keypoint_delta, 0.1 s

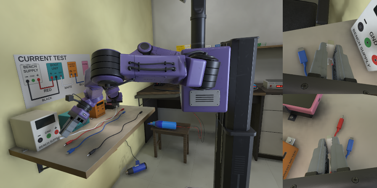R -186 292 1021, -4 67 74, 100 1 5, 11. L -352 292 629, -55 67 -49, -67 -1 74, 15. Base. Camera 360, -1 22 98, 100 7 0

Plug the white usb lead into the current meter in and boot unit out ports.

R520478484463500487439499497 L541474530487501534457500549 B500500500
